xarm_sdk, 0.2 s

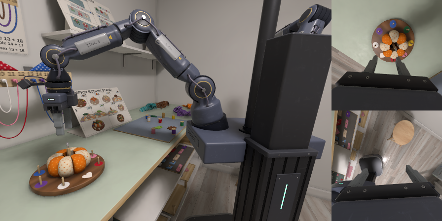R 407 -367 372, 0 0 -100, 0 -100 0, 110. L -61 699 195, 1 1 -100, 100 9 1, 52. Base. Camera -573 421 378, 97 -12 -23, -11 -99 3
right.set_servo_cartesian([406.9, -366.8, 372.2, 179.9, 0.1, 0.0])
right.set_gripper_position(850)
left.set_servo_cartesian([-61.2, 699.3, 195.0, 179.5, -0.3, 95.4])
left.set_gripper_position(405)
base.move(0.0, 0.0, 0.0)

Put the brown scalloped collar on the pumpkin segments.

right.set_servo_cartesian([407.3, -366.9, 372.0, 180.0, 0.1, 0.0])
left.set_servo_cartesian([-15.7, 670.0, 198.4, 179.5, -0.2, 93.4])
base.move(0.0, 0.1, 0.0)
